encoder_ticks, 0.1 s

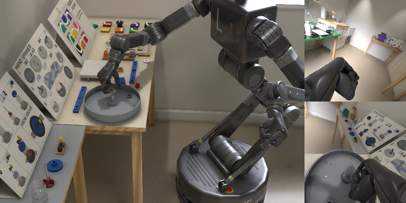R joints 57 16 -44 74 44 -69 17, 615 -57 69, -6 14 -99, 93 37 0, 17, tips 17 25 106, 17 69 107, 6 45 63, -10 42 56, -22 42 51. L joints -32 33 52 133 10 -72 111, 290 608 164, 80 19 -57, 23 -97 0, 0, tips 21 -44 81, 17 -48 124, 6 -44 74, -10 -41 66, -22 -39 60. Torso joints 281. Base. Camera 1117 1516 1162, -33 -75 -57, -91 41 0
2695,2233,1544,2890,2546,1260,2247,17,17,25,106,17,69,107,6,45,63,-10,42,56,-22,42,51,1687,2418,2638,3559,2167,1230,3314,0,21,-44,81,17,-48,124,6,-44,74,-10,-41,66,-22,-39,60,281,0,0,2048

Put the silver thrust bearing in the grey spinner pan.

2703,2214,1539,2873,2537,1263,2252,2,17,31,104,18,64,106,6,45,63,-10,42,56,-22,42,51,1687,2418,2638,3559,2167,1230,3313,0,21,-44,80,17,-48,124,6,-44,74,-10,-40,67,-22,-39,60,281,0,0,2048
